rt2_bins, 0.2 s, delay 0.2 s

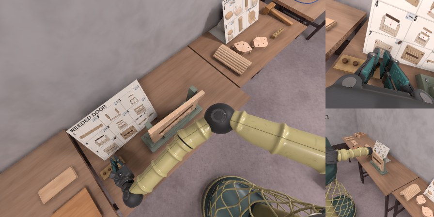R 935 51 92, 79 -32 -53, -38 -93 0, 12. Base. Camera 660 -18 952, 19 -34 -92, -90 -44 -3

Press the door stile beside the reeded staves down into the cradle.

0 128 128 127 128 129 127 255 128 128 128
